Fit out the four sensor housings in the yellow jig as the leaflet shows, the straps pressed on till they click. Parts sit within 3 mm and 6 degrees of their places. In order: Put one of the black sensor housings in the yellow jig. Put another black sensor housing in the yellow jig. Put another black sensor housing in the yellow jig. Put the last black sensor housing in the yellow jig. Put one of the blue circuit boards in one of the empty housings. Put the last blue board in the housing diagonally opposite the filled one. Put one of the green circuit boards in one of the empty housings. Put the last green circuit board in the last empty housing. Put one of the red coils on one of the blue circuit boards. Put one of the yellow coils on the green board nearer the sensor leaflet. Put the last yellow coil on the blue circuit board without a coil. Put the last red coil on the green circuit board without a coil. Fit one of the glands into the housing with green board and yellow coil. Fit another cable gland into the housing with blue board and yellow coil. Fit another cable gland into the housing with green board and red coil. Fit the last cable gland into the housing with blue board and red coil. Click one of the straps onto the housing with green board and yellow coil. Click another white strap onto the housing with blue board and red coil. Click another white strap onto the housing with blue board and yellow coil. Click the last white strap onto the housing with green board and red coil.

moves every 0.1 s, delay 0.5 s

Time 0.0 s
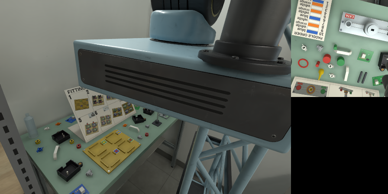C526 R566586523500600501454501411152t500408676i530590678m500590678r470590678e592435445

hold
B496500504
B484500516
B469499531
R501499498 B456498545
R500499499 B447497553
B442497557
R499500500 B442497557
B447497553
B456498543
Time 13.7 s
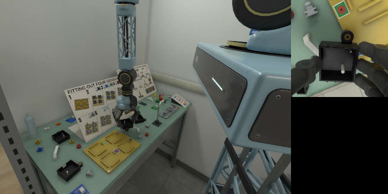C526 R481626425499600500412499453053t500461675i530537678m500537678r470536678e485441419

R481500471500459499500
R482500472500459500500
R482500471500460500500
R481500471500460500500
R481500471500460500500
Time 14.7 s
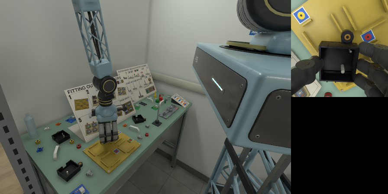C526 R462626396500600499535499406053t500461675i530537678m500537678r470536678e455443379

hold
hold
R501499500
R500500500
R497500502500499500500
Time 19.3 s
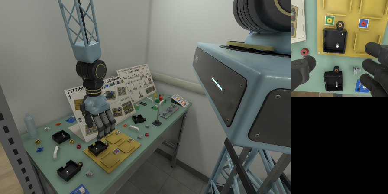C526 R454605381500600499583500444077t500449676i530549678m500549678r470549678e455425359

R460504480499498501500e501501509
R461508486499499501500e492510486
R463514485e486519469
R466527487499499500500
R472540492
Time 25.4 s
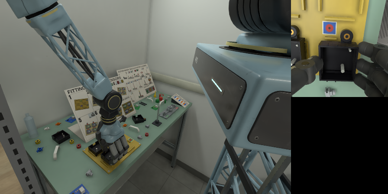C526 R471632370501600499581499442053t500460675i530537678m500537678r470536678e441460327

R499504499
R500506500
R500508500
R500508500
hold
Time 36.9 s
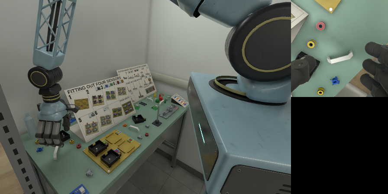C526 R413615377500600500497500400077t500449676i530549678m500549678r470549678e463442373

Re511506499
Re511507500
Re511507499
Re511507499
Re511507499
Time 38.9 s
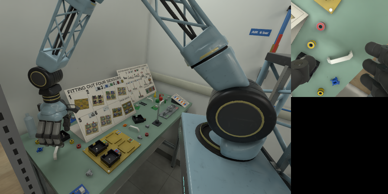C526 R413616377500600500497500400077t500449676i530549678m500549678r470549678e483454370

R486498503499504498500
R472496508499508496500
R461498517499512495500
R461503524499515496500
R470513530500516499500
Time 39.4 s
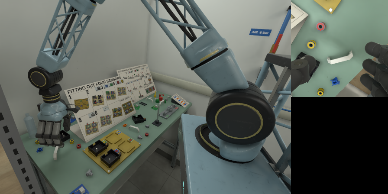C526 R413616377500600500497500400077t500449676i530549678m500549678r470549678e484455370

R482524533500517500500
R492529533500518500500
R497528531500518501500
R500522525501515501500
R501515518500511500500
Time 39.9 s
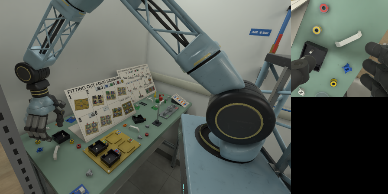C526 R398615386506600497477499403077t500449676i530549678m500549678r470549678e476464372

R500508510
R500503504500502501500
hold
hold
R501508500
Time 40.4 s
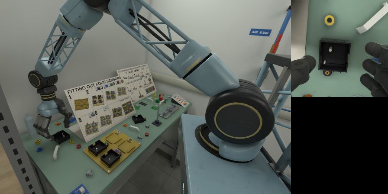C526 R395628401506600495450499414077t500449676i530549678m500549678r470549678e470477380

R503516501
R503519500
R501516500
R500509500
hold
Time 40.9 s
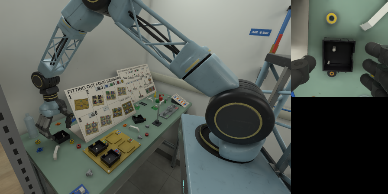C526 R395630403505600495447498415077t500449676i530549678m500549678r470549678e469479381

hold
hold
Rt500502500i500498500m500498500r500498500
Rt500505500i500495500m500495500r500495500
hold
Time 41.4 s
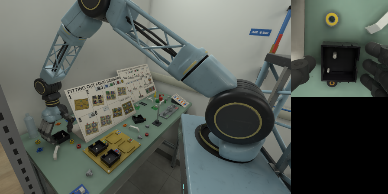C526 R396637403505600495447498415077t500449676i530549678m500549678r470549678e467483383

Rt500505500i500495500m500495500r500495500
Rt500505500i500495500m500495500r500495500
Rt500505500i500495500m500495500r500495500
Rt500505500i500495500m500495500r500495500
Rt500505500i500495500m500495500r500495500
Rt500500501i500495500m500495500r500499500
Rt500499500i500500499m500495500
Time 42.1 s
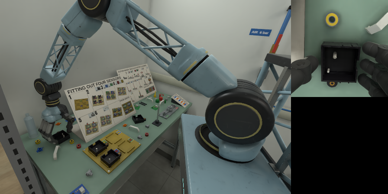C526 R396637403505600495447498415067t500454676i530544678m500544678r470544678e467483383

Rm500495500r500501500
Ri500501500m500495500
Rt500508499i500496500m500497500r500496500
Rt500516497i500492499m500495498r500492499
Rt500522495i500489498m500491497r500489498
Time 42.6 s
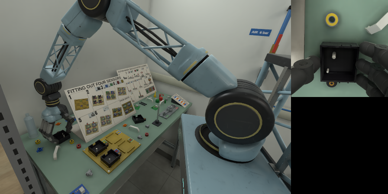C526 R396637403505600495447498415057t500456676i530539678m500537678r470540678e467483383

hold
Rt500520495i500488498m500490498r500488498
hold
hold
hold
R500500500
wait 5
R500498500
R500488500
R500476498
R503470493
R506472487
R509481481
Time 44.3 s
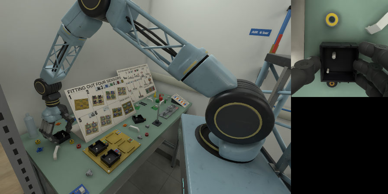C526 R396637403505600495447498415052t500459676i530538678m500534678r470539678e467483383

R511490476
R514497470
R516499464
R520499456500500499500
R524499448
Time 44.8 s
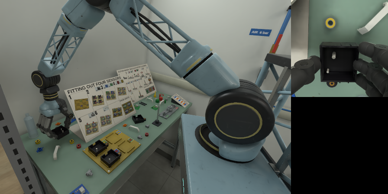C526 R397627400504600495447498415052t500459676i530538678m500534678r470539678e471475380

R527500445500502499500e504481467
R531500447500505500500
R540499458500513500500
R548499475500522499500
R549499501500531499500
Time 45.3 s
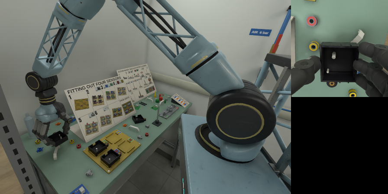C526 R403624385505600495447498415052t500459676i530538678m500534678r470539678e474466371

R546500522499536500500
R542500539499538500500
R539499548500538499500
R536499551500537499500
R536500551500537499500
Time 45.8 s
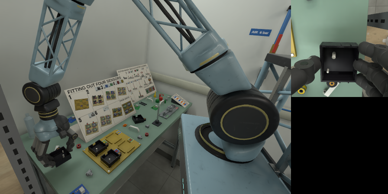C526 R423624359504600495432499427051t500459676i530538678m500533678r470539678e478455355

R536500551500537500500
R536500551500537500500
R534503549500536499500
R532508545500533499500
R521516530501522500500
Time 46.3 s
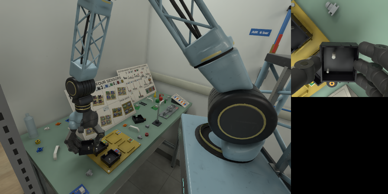C526 R445624377499600493401498486051t500459676i530538678m500533678r470539678e488449364

R511520515501511500500
R503515504
hold
hold
hold
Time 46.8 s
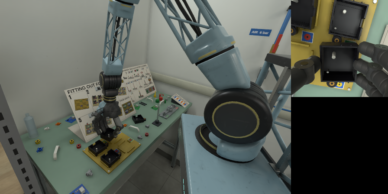C526 R464626403495600494414499550051t500459676i530538678m500533678r470539678e497448378

R501500503500502501500
R502500505500503502500
R502499504500502502500
hold
hold
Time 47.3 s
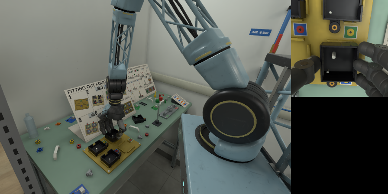C526 R467631407495600495419499559051t500459676i530538678m500533678r470539678e496452384

hold
R500502500499500500500
R500505500
R500507500499500501500
R500507500
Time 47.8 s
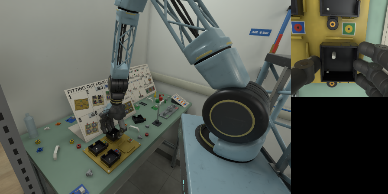C526 R468631408493600496421497561051t500459676i530538678m500533678r470539678e498452387

R500507500
R499507500
R500505500
hold
hold
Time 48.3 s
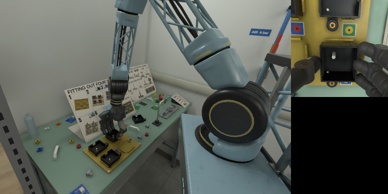C526 R467633408492600494421497561051t500459676i530538678m500533678r470539678e498454389

hold
Rt500510498i500494499m500496499r500494499
Rt500501500i500499500m500499500r500499500
Rt500499500i500501500m500501500r500501500
hold
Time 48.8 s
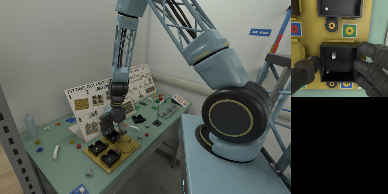C526 R467636408492600495421497561051t500459676i530538678m500533678r470539678e498456392

Rt500499500i500501500m500501500r500501500
Ri500501500m500501500r500501500
Rt500495500i500505500m500505500r500505500
Rt500495500i500505500m500510500
Rt500496500m500512500r500503500
R500499500t500499500m500506500
Rt500501500m500501500
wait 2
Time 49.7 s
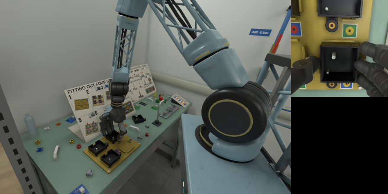C526 R467636408492599494421497561058t500455676i530541678m500536678r470542678e498456392

R501487502500501499500t500496500i500504500m500503500r500504500
R504475507500502499500i500505500m500504500r500505500e507482480
R512474519501505499500t500496500m500504500e512482485
R521482533501508499500e513489497
R525491543501510498500e511496507
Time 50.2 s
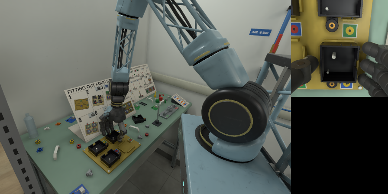C526 R467636408492599494421497561069t500453676i530544678m500545678r470545678e498456392

R526497545501510498500e508502513
R527501544502511498500e506505514
R527501544502511498500e505506514
R527500544501511497500e504507514
R526500545501511497500e503508515
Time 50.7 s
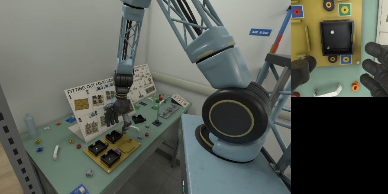C526 R474626418493600496426497568076t500449676i530549678m500549678r470549678e503449387

R526500545502511497500e502509515
R526502543502510498500e501510515
R520507532501507499500e499512515
R512513519501505499500e498513515
R504510508
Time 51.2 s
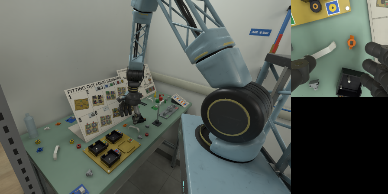C526 R489626441496600499441499581077t500449676i530549678m500549678r470549678e507451394

R501504502
hold
hold
R499507501500502500500
R499515502500505500500
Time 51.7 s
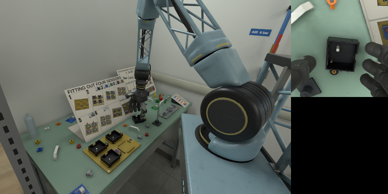C526 R500629458499600500453499588077t500449676i530549678m500549678r470549678e508457403

R499519502
R500517501
R500510499
hold
hold
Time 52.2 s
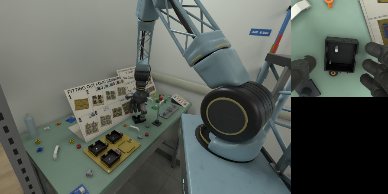C526 R500632458499600501455499589077t500449676i530549678m500549678r470549678e507459404

R500500500
Rt500502500i500498500m500498500r500498500
Rt500505500i500495500m500495500r500495500
hold
Rt500505500i500495500m500495500r500495500
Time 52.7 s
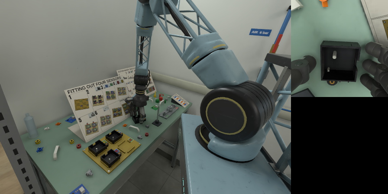C526 R500638458499600501457499590077t500449676i530549678m500549678r470549678e506464409

Rt500505500i500495500m500495500r500495500
Rt500505500i500495500m500495500r500495500
Rt500505500i500495500m500495500r500495500
Rt500505500i500495500m500495500r500495500
Rt500499500i500499500m500495500r500499500
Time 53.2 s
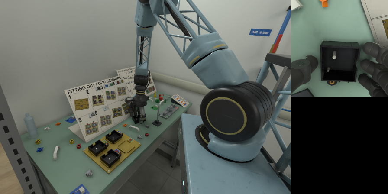C526 R500638458499600501457499590069t500453676i530545678m500545678r470545678e506464409

Rt500499500m500495500
Rm500495500
Rm500501500
Rt500508499i500496499m500497499r500496499
Rt500516497i500492498m500494498r500492498
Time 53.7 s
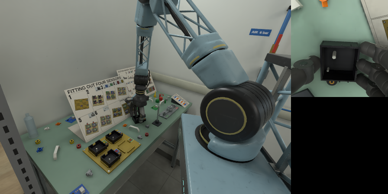C526 R500638458499600501457499590057t500457676i530540678m500538678r470540678e506464409

R500498500t500521495i500489498m500490498r500489498
R500487498
R499474494500499499500i500488498m500490498r500488498
R497468481500496499500t500519496
R495471467500493500500
R493482456500491500500
R492493450500490500500
R491499448500489499500
